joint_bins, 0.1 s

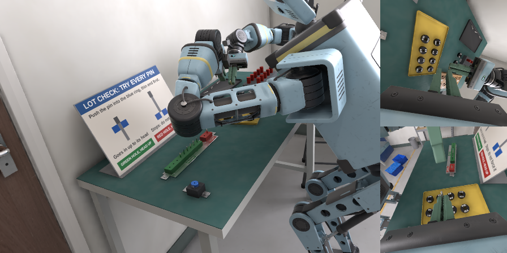R joints 120 38 -78 110 120 -59 -40, 445 -5 145, -19 73 -65, 96 26 1, 3. L joints 116 43 -56 125 98 -81 98, 436 78 197, 15 -58 -80, 22 -77 59, 12. Torso joints 303. Base. Camera -161 1093 575, 56 -71 -44, -82 -55 -16

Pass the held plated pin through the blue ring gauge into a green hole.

127 128 129 128 128 129 127 0 125 124 125 129 120 132 131 29 128 128 128 128
